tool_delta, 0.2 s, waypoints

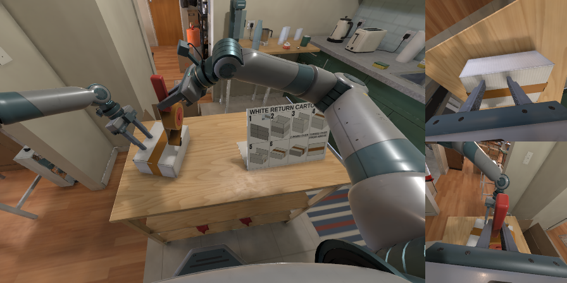R -168 289 434, -79 59 19, 13 -14 98, 22. L -312 523 465, 41 91 -5, 13 0 99, 62. Base. Head -8 48. Camera 643, 0 75 67, 100 0 0

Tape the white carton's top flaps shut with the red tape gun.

R498507498499500500478 L503499506500501501500 B500500500 E501500
